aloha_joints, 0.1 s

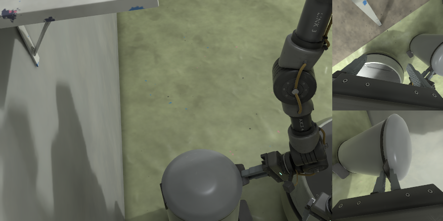R joints 23 5 -120 40 -30 -82 101, 307 -301 357, 52 -68 -51, 31 -40 86, 13. L joints 11 -8 -36 77 -27 -91 64, 386 -22 506, 0 0 -100, 0 -100 0, 110. Torso joints 617. Camera 875 -9 1586, -40 -43 -81, -63 77 -9
[0.193, -0.148, -0.626, 1.337, -0.476, -1.582, 1.117, 1.00, 0.402, 0.079, -2.097, 0.690, -0.521, -1.430, 1.771, 0.12, 0.617]

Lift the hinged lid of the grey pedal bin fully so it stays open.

[0.193, -0.148, -0.626, 1.337, -0.476, -1.582, 1.117, 1.00, 0.447, 0.171, -2.031, 0.904, -0.616, -1.522, 1.791, 0.09, 0.617]
